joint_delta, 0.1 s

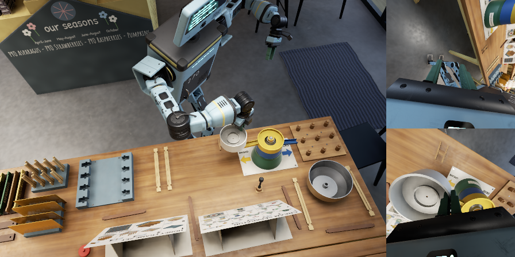R joints 115 31 -97 101 -83 87 72, 470 -121 240, 0 0 -100, 5 100 0, 4. L joints 122 108 -108 124 113 -72 13, 301 406 217, 17 -53 -83, -3 -84 54, 42. Torso joints 475. Base. Camera 895 -835 1469, -41 38 -83, 76 65 -8

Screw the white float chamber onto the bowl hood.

R504421523392512526309496 L500500500500501500499500 B500500500
